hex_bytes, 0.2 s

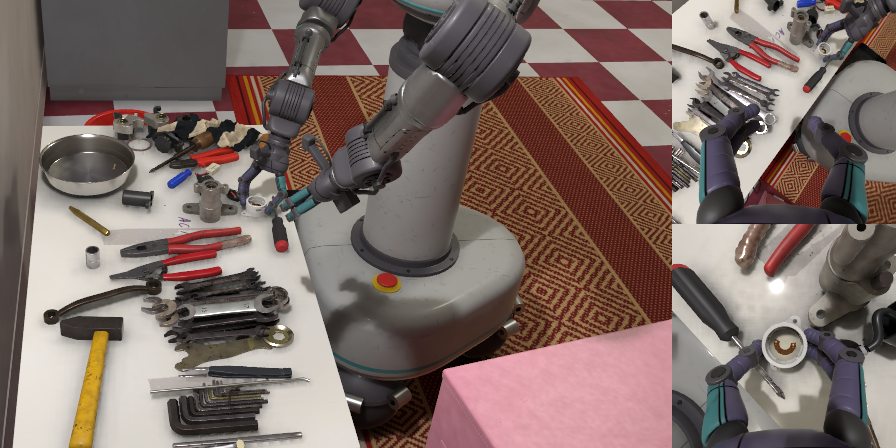R -32 823 1193, -23 86 -45, -89 1 46, 31, tips 0 -21 96, 8 21 96, -8 21 96. L 34 672 984, -42 78 46, 70 -4 71, 40, tips 0 26 96, 8 -25 97, -8 -25 97. Camera 838, 7 58 81, 99 -11 0

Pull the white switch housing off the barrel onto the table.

8008008008008008008F38007DD7FF80081D80080082B800800800800800800800842800800800800800800800800800
